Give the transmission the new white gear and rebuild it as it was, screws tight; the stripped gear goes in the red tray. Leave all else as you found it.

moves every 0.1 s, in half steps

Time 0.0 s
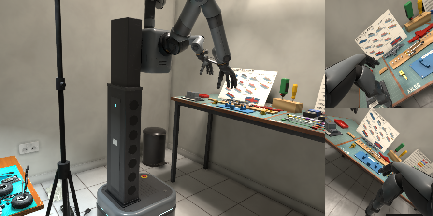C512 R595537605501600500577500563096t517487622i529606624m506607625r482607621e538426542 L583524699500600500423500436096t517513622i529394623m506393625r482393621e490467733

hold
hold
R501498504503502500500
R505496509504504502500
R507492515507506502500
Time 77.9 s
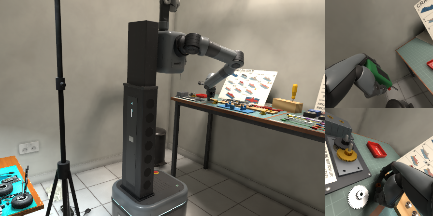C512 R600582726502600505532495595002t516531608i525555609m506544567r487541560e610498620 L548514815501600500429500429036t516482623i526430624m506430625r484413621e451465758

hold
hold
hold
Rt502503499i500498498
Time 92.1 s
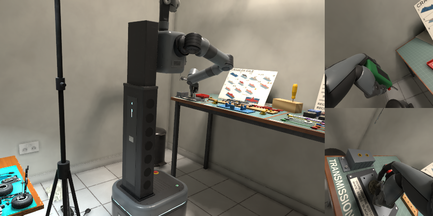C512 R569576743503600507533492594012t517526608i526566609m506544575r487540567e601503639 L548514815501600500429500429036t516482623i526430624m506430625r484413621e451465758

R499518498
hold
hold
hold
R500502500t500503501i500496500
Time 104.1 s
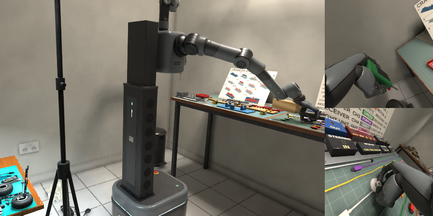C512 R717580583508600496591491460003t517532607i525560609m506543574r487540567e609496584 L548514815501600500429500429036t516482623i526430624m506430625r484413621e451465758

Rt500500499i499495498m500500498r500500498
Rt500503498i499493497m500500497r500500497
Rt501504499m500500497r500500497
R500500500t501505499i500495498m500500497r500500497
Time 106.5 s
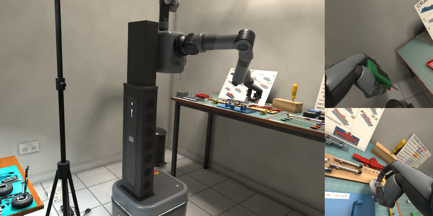C512 R657565648508600501596492527002t517532607i525557609m506544565r487542558e602474566 L548514815501600500429500429036t516482623i526430624m506430625r484413621e451465758

R426492577500480500500r500499502
R425492576500480500500e518514529 Le500500500
R426492577501478502500e519512533
R426494577501480502500e523518538
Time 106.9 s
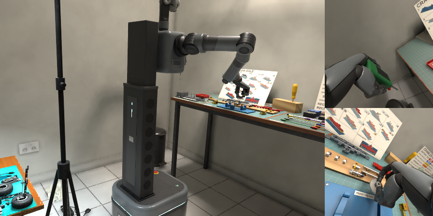C512 R641563665507600503591492541002t517532607i525558609m506544567r487541560e606477572 L548514815500600500429500429036t516482623i526430624m506430625r484413621e451465758

R426494577500480500500
R426494577500480500500
R426494577500480500500 L500494500
R425494576501480502500e517522560
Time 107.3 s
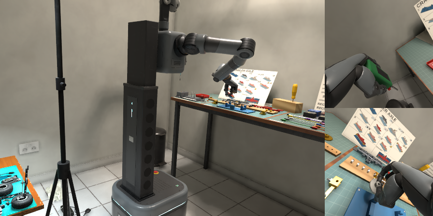C512 R625562682507600503584492554002t517532607i525558609m506544567r487541560e610483582 L548514815500600500429500429036t516482623i526430624m506430625r484413621e451465758

R425494576501480502500
R428494576500480500500
R426496577500480500500
R426496577502480499500e506520575
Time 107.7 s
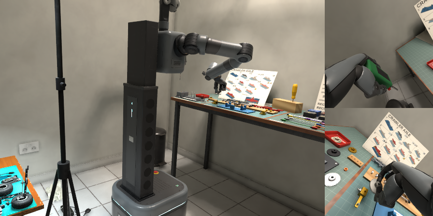C512 R612562697506600504576493564002t517532607i525558609m506544567r487541560e613489596 L548514815501600500429500429036t516482623i526430624m506430625r484413621e451465758

R426496577502478499500e501516578
R426496577500478500500e497516579
R426496574501478502500e491516579
R426498574501478502500e487514577
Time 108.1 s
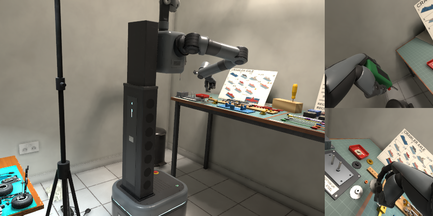C512 R594561716505600505563493577002t517532607i525558609m506544567r487541560e613492614 L548514815500600500429500429036t516482623i526430624m506430625r484413621e451465758

R426500577500476500500e481514582
R426500577500476500500t502503499i500496498e477512580
R425502576503474500500t502504499i500495497r500500499e473510575
R425506576503468500500m500500499r500501498
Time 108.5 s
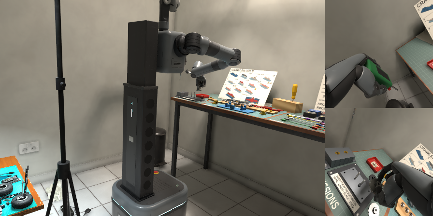C512 R578561733504600506549493587002t517532607i525557609m506544567r487541560e608494631 L548514815500600500429500429036t516482623i526430624m506430625r484413621e451465758

R431514571501464502500t501505498i499494497m500500498
R457512545501474502500t501506498m500500497r500501498
R484510515
R500504500
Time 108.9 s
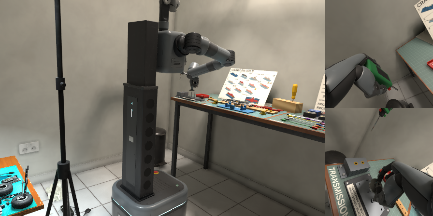C512 R568564744503600507532493594002t517532607i525557609m506545564r486543557e604496640 L548514815501600500429500429036t516482623i526430624m506430625r484413621e451465758

Rt502503499i500497499
Rm500500501r500500501
Rt501503499m500500502r500499502
Rm500500503
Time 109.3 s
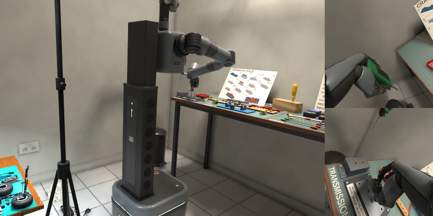C512 R569564743503600507532492594002t518532607i525557610m506544565r487542558e604497639 L548514815501600500429500429036t516482623i526430624m506430625r484413621e451465758

R502502499r500499502
R503504498
R500508497 L499496498
R499512498500500497500
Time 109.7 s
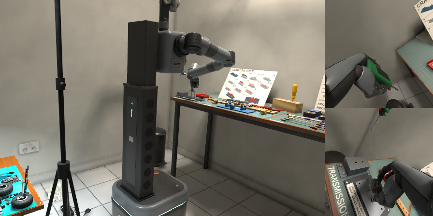C512 R569565743503600507532492594002t517532607i525557610m506544567r487541560e604497639 L548514815501600500429500429036t516482623i526430624m506430625r484413621e451465758

R500510500
R500504500500500500500
hold
hold
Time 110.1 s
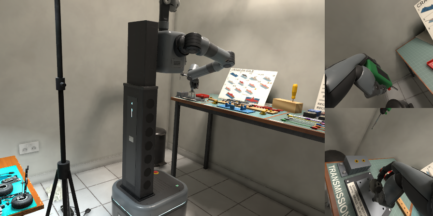C512 R569567743503600507532492594002t517532607i525557610m506544567r487541560e603498639 L548514815501600500429500429036t516482623i526430624m506430625r484413621e451465758

hold
hold
R500510500
R499522498e495508504
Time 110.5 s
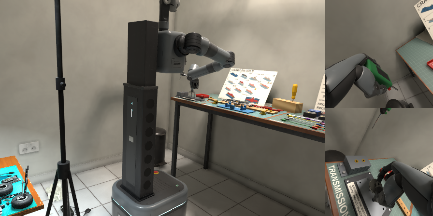C512 R569567743503600507532492594002t517532607i525557609m506544567r487541560e603498639 L548514815501600500429500429036t516482623i526430624m506430625r484413621e451465758

R500534497i500497498e494514502 L502498499
R500540500e491520502
R500536500
R499526498
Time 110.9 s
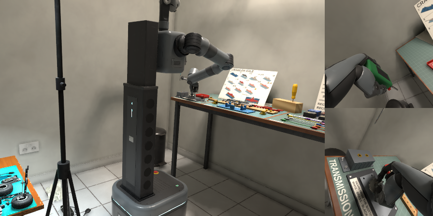C512 R569575743503600507532492594002t517532607i525557609m506544567r487541560e601502640 L548514815501600500429500429036t516482623i526430624m506430625r484413621e451465758

R499514498
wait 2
Rt501503499i500498499
R500498500t500501500i500499500
Rt500499500i500501500
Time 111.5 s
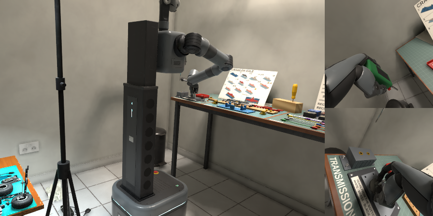C512 R569577743503600507532492594003t517531607i525557610m506544567r487541560e601503640 L548514815501600500429500429036t516482623i526430624m506430625r484413621e451465758

Rt500498500i500501500
R502496499t500498500i500502500
R500492497t500498500i500503500
R499480498t501495500i501507499m500500501r500500501
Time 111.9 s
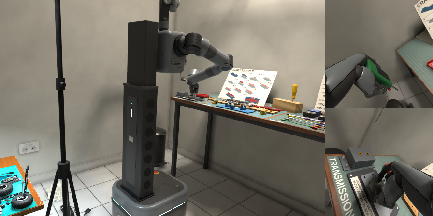C512 R569576743503600507532492594007t517529607i525560609m506544567r487541560e601503640 L548514815501600500429500429036t516482623i526430624m506430625r484413621e451465758

R499468498t501496500m500499504r500499504
R499450498t500499500m500500505r500499505
R506440501500502500500i500502500m500500505r500499504e512462503
R527446509500514500500m500500504r500500503
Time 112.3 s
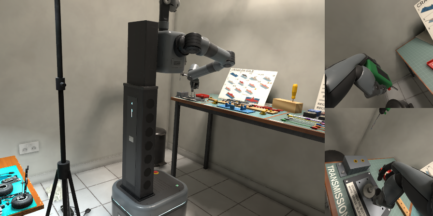C512 R570565744503600507534492594012t517527607i526566609m506544573r487540565e603498639 L548514815501600500429500429036t516482623i526430624m506430625r484413621e451465758

R552464517500528500500
R576484524500534500500
R588496527500532500500e494496512
R592506529500532500500e491500515
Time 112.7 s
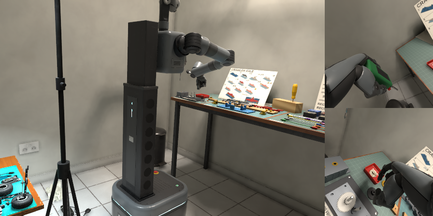C512 R584562748504600506553492585012t517527607i526566609m506544574r487540566e603496641 L548514815501600500429500429036t516482623i526430624m506430625r484413621e451465758

R592510529502532499500e486506521
R591518527500532497500e480514523
R588524527500532500500e475514530
R580534523500532500500
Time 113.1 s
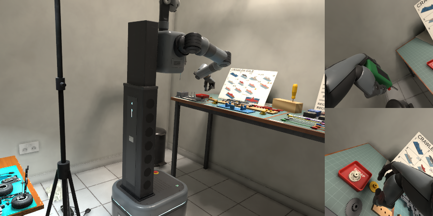C512 R606566754506600505573493567012t517527607i526566609m506544574r487540566e599497646 L548514815501600500429500429036t516482623i526430624m506430625r484413621e451465758

R567540520502532499500
R538532513502520499500
R511514504
R499504498
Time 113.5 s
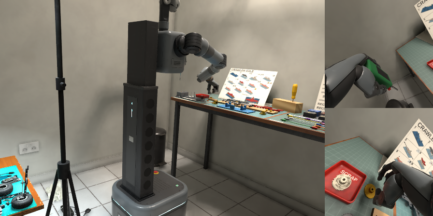C512 R613572757506600504581492558012t517527607i526566609m506544574r487540566e594501651 L548514815501600500429500429036t516482623i526430624m506430625r484413621e451465758

hold
hold
hold
R500508500
